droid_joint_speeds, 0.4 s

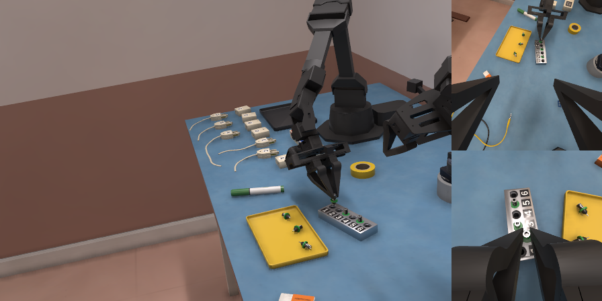R joints 52 21 102 47 38 92, 296 -19 64, -9 61 -79, 96 26 9, 8. L joints 31 -31 117 26 65 133, 270 249 279, 21 -59 -78, -95 -30 -3, 66. Camera 627 898 614, -11 -91 -40, -97 18 -14

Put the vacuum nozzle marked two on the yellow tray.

[0.09, -0.09, -0.10, -1.00, -0.39, -0.61, 1.00, 0.00, 0.00, 0.00, 0.00, 0.00, 0.00, 0.00]
